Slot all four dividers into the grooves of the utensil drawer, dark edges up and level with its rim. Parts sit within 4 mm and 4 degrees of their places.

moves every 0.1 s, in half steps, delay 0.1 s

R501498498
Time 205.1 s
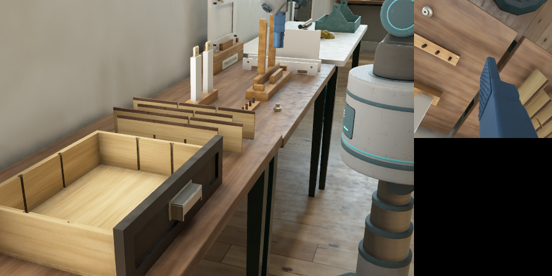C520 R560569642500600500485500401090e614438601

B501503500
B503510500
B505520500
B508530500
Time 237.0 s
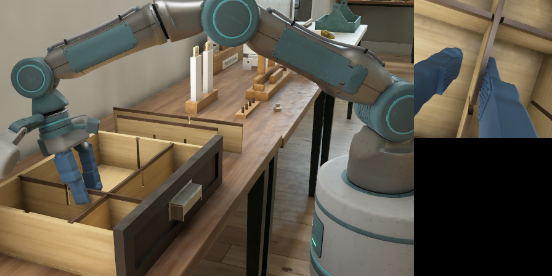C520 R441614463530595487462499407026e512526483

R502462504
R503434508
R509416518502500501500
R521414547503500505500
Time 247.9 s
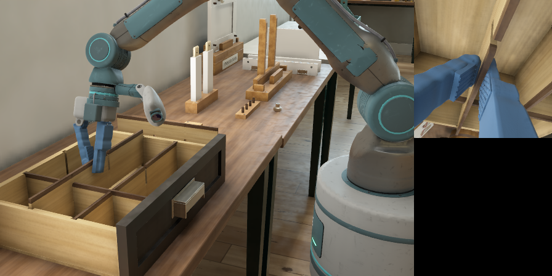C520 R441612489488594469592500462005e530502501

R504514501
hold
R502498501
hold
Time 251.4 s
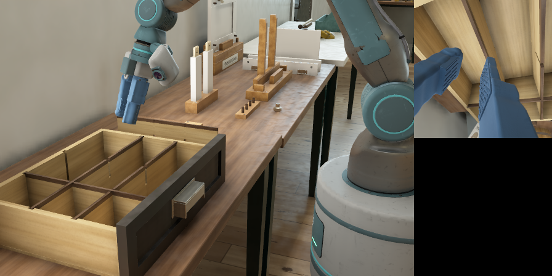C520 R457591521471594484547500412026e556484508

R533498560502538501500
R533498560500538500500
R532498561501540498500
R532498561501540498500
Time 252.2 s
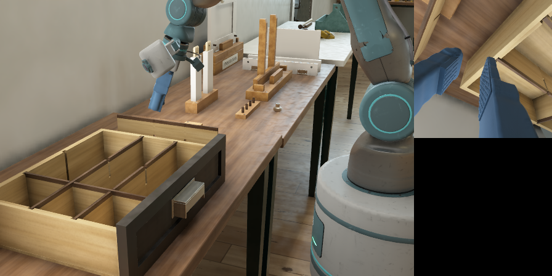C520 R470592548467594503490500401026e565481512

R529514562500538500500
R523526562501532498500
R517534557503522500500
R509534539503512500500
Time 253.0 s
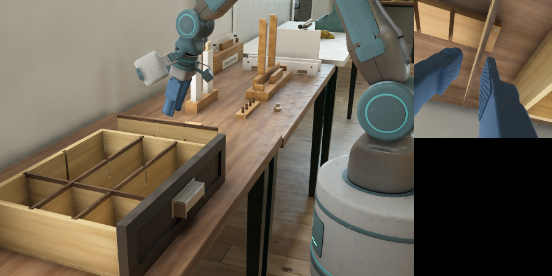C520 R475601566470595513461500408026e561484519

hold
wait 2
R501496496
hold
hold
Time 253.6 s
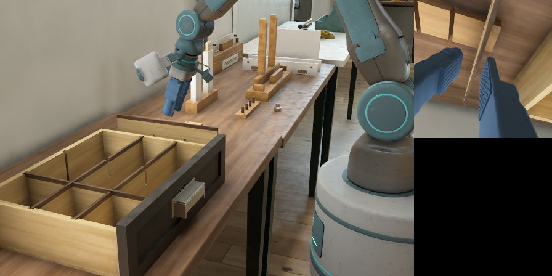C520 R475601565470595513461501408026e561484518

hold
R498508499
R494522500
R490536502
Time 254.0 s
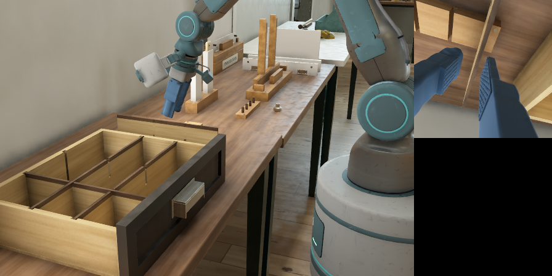C520 R475603566470595513461501408026e559485519

R486542504
R489538504499500502500
R493530505
R498520506500500500500
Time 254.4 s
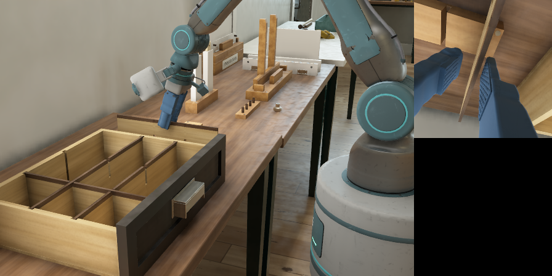C520 R472612567470595512461500408026e554489523

R499512504
R502504501
hold
hold
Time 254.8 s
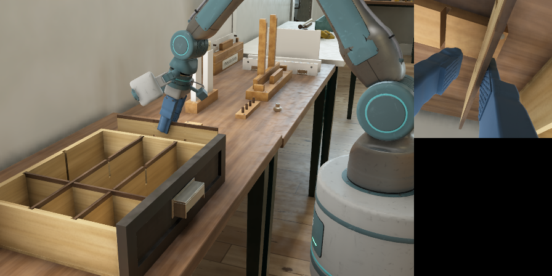C520 R472614568470595513461500408026e552490524

R501498498500500500474
hold
hold
hold
hold
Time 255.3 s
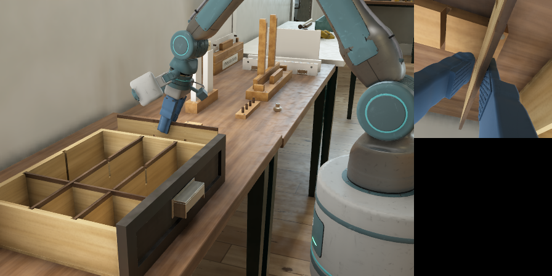C520 R472614568470595513461500408005e552490524

hold
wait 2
R501486498
R501474498
R501452498
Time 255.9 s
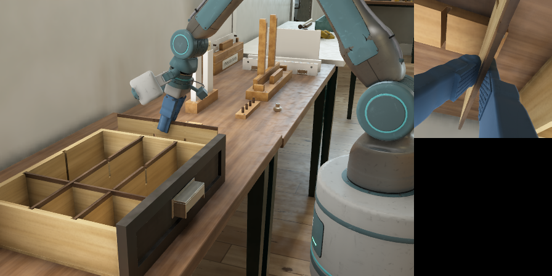C520 R472612568470595512461500408005e553489523

R501432496
R500410494
R498398487
R492400469
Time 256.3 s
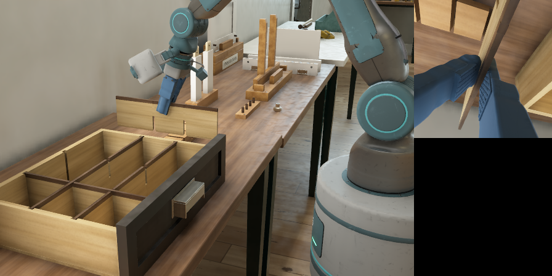C520 R472595567470595513461500408005e561484518

R486412449
R478432427
R475450413
R472468403
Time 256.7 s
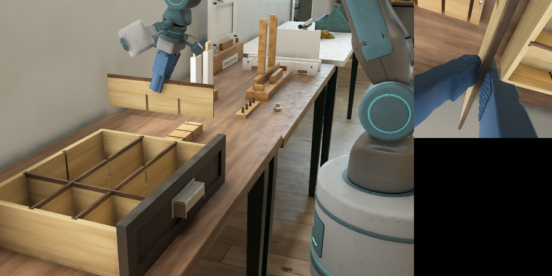C520 R467580553470595513461501408005e566480510

R473480399
R473490399
R473496399
R472498397
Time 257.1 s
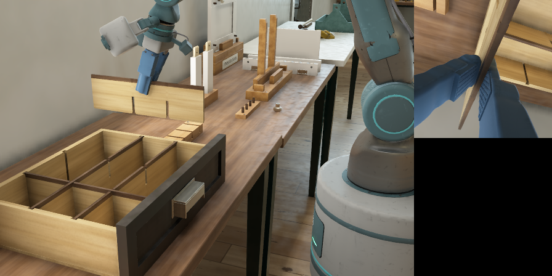C520 R461578531470595513461501408005e565480503

R472498397
R472502400
R474506401
R476510411499500502500
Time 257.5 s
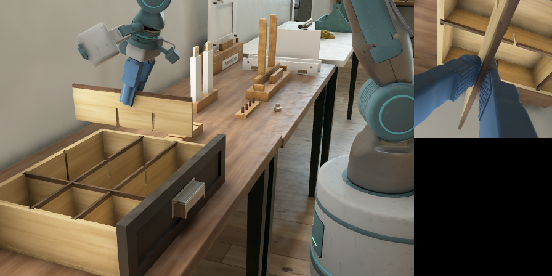C520 R455578509470595513461501408005e561481497

R481516426
R489518454
R495516478
R500508494
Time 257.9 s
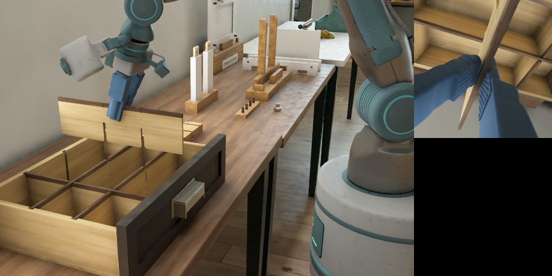C520 R451583498470595513461500408005e557483493

hold
hold
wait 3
R503498503
hold
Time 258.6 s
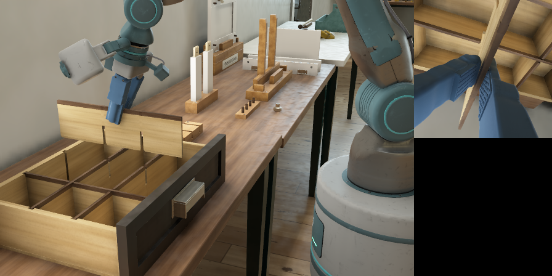C520 R451583498470595513461500408005e557483493

R503496503
hold
hold
R503506500
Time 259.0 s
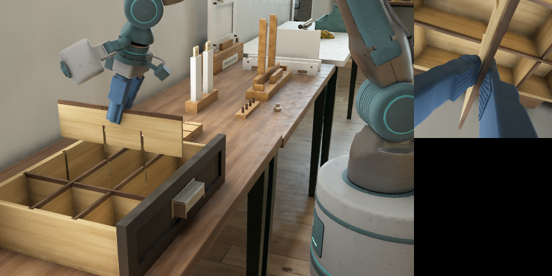C520 R451583498470595513461500408005e557483493

R504518498
R504528498
R504532498498500499500
R504530498
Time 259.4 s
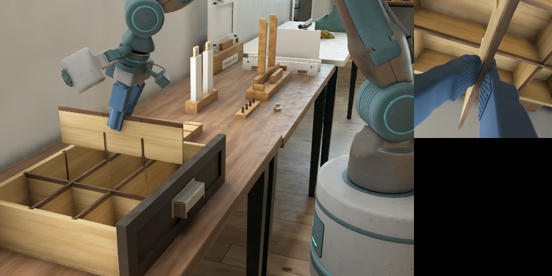C520 R452589498470595512461500408005e555484493

R503524500
R503526500
R503534500
R503542500
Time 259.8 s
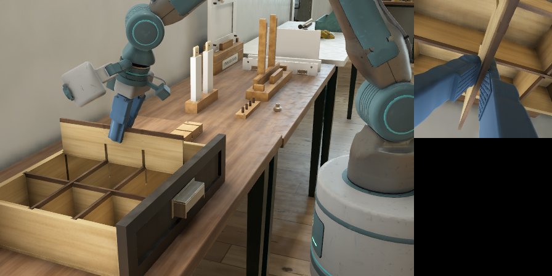C520 R452596497470595512461499408005e552486493

R502548501
R504550501
R504550501
R504546501
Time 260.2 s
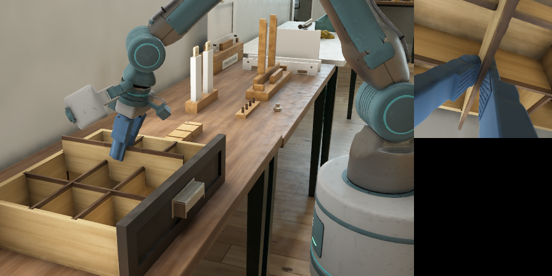C520 R452607497470595512461499408005e547489493

R502542501
R502526501
R504514501
R504502501
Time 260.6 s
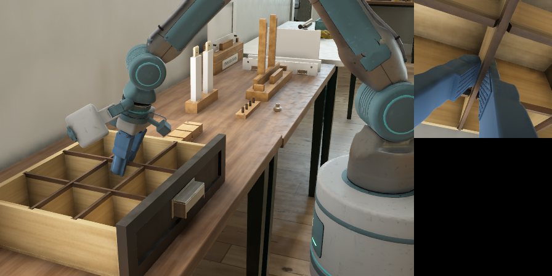C520 R452614497471595512461499408005e543491493

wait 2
R502498501500500500520
hold
R501496498
R500494497
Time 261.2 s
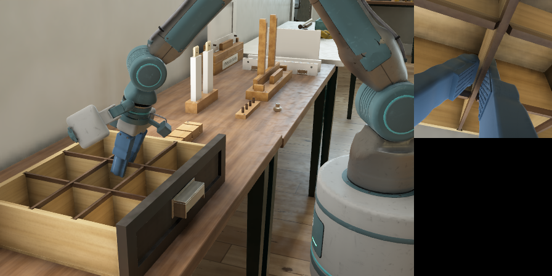C520 R452614497471595512461499408025e543491493

R500482497
R501468498
R503444500
R504424501500500500540
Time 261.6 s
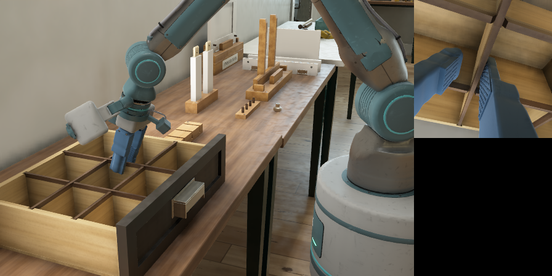C520 R452610497471595512461499408026e546489493

R513412500500500500540
R526412501500500500540
R541418501500500500540
R555428500500500500533
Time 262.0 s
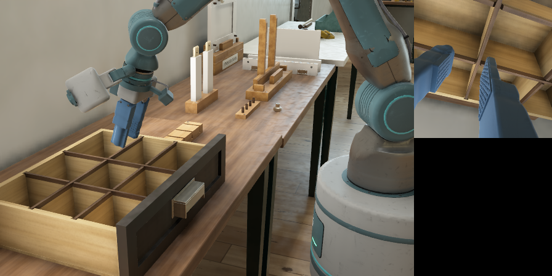C520 R455592497470595512461499408061e559482493

R558442500
R555454500
R541470501
R527482499
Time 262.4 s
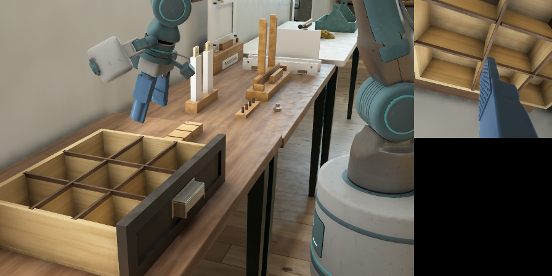C520 R467580497470595512461499408080e572477494

R513492500
hold
hold
hold
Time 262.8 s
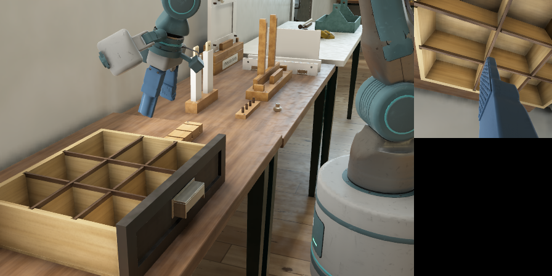C520 R469579497470595512461499408080e573477494

hold
hold
hold
hold
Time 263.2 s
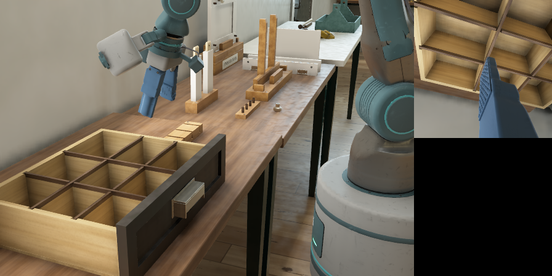C520 R469579497470595512461499408080e573477494

hold
hold
hold
hold
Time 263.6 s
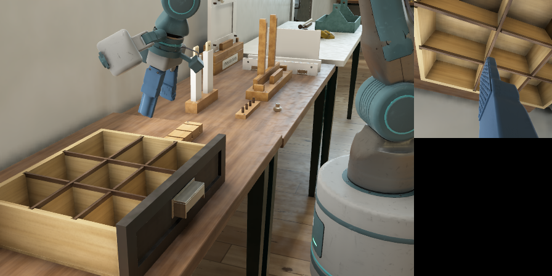C520 R469579497470595512461499408080e573477494

done
